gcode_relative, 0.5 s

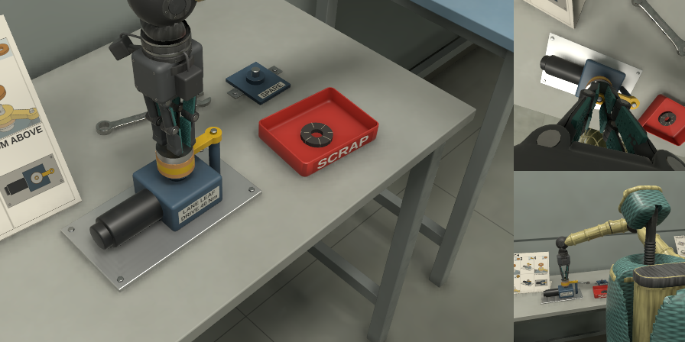R 646 319 150, 0 1 -100, 11 -99 -1, 13. Camera 38 731 818, 51 -48 -71, -67 -74 2

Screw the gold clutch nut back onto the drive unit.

G91 G1 X0.0 Y-0.1 Z-0.3 A0.1 B0.1 C-59.4 S0.3
